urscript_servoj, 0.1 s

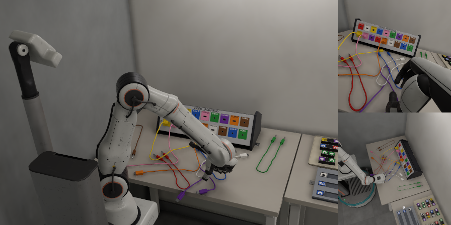R joints 58 12 129 47 56 -106, 420 -244 62, 5 36 -93, 99 -13 0, 13, tips 25 42 155, 24 91 156, 9 62 105, -14 57 94, -30 56 84. Torso joints 442. Base. Camera -919 -698 1178, 79 36 -50, 38 -92 -7
servoj([1.0124, 0.2109, 2.2493, 0.8252, 0.9726, -1.8446])
rq_move(230)
set_thumb([0.025, 0.042, 0.155])
set_index([0.024, 0.091, 0.156])
set_middle([0.009, 0.062, 0.105])
set_ring([-0.014, 0.057, 0.094])
set_little([-0.030, 0.056, 0.084])
set_torso([0.442])
set_base([0.000, 0.000, 0.0000])

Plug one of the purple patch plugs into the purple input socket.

servoj([1.0451, 0.3009, 2.1312, 0.6180, 1.1664, -1.9667])
rq_move(229)
set_little([-0.030, 0.055, 0.085])
set_base([0.000, 0.000, -0.0001])
